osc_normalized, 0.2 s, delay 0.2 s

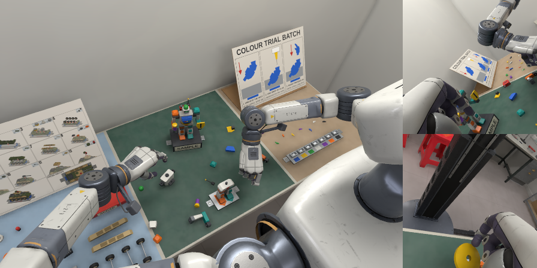R 347 -91 112, 0 0 -100, -89 45 0, 22, tips 17 21 107, 17 71 108, 6 45 64, -10 43 57, -22 42 52. L 463 204 233, 17 -47 -87, -30 81 -50, 22, tips 15 -21 124, 15 -73 126, 6 -44 74, -10 -40 66, -21 -39 59. Base. Camera 40 340 960, 51 -34 -79, -50 -87 5

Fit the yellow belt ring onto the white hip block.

[0.039, 0.201, 0.042, -0.009, 0.003, -0.122, 0.85, 0.000, 0.000, 0.000, 0.000, 0.000, 0.000, 0.000, 0.000, 0.000, 0.000, 0.000, 0.000, 0.000, 0.000, 0.000, 0.000, 0.000, 0.000, 0.000, 0.000, 0.000, 0.53, 0.000, 0.000, 0.000, 0.000, 0.000, 0.000, 0.000, 0.000, 0.000, 0.000, 0.000, 0.000, 0.000, 0.000, 0.000, 0.000, 0.000, 0.000]
